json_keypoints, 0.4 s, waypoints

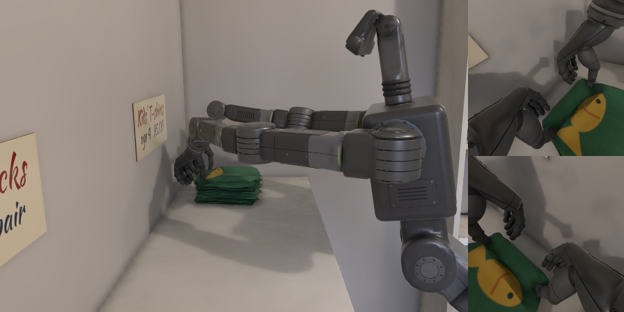R 706 -293 84, -23 1 -97, 91 36 -21, 34, tips 14 21 124, 21 70 125, 4 69 125, -13 69 122, -28 71 109. L 677 -171 84, -13 -30 -95, -97 21 6, 33, tips 14 -22 123, 21 -70 125, 4 -69 125, -12 -69 121, -27 -71 110. Base. Camera 67 1119 459, 34 -92 -21, -94 -34 -3
{"right": {"points": [732.8, -294.3, 200.6, 681.2, -303.1, 89.4, 730.0, -283.7, 78.2], "thumb": [14.4, 20.9, 123.9], "index": [21.0, 69.8, 125.2], "middle": [4.2, 69.3, 125.0], "ring": [-12.8, 68.8, 121.7], "little": [-27.7, 70.7, 109.0]}, "left": {"points": [692.0, -135.1, 197.6, 651.2, -164.9, 85.7, 702.5, -176.2, 82.3], "thumb": [14.2, -21.7, 123.5], "index": [21.1, -70.1, 125.0], "middle": [3.8, -68.7, 124.9], "ring": [-12.5, -68.8, 121.3], "little": [-27.2, -70.6, 109.6]}, "base": [0.0, 0.0, 0.000]}

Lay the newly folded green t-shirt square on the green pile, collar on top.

{"right": {"points": [731.7, -294.5, 202.2, 687.9, -301.2, 88.2, 731.6, -284.0, 80.3], "thumb": [15.5, 25.7, 124.0], "index": [20.9, 68.5, 125.4], "middle": [4.3, 68.3, 125.0], "ring": [-12.9, 69.1, 121.8], "little": [-28.3, 70.4, 109.7]}, "left": {"points": [690.5, -135.2, 198.9, 656.1, -164.8, 85.2, 703.1, -174.6, 83.7], "thumb": [15.3, -25.8, 124.5], "index": [21.2, -68.8, 125.4], "middle": [3.9, -69.1, 125.0], "ring": [-12.3, -68.7, 121.1], "little": [-27.1, -71.0, 109.6]}}
